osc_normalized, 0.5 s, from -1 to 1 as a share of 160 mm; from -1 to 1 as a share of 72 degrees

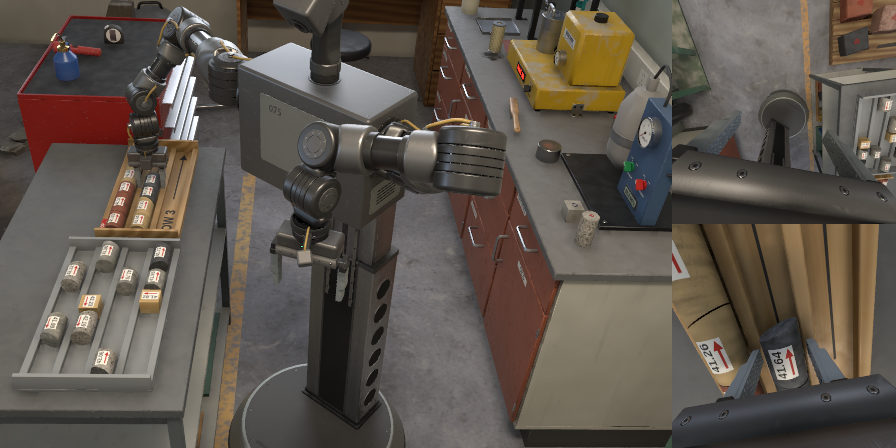R 27 -668 857, 0 0 -100, -65 76 0, 59. L 385 247 1242, 0 0 -100, 34 -94 0, 110. Base. Camera 1143 855 2128, -64 -47 -61, -62 78 5

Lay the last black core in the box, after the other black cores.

[0.004, 0.013, 0.252, 0.000, 0.000, 0.000, -0.08, 0.000, 0.000, 0.000, 0.000, 0.000, 0.000, -1.00, 0.000, 0.000, 0.000]
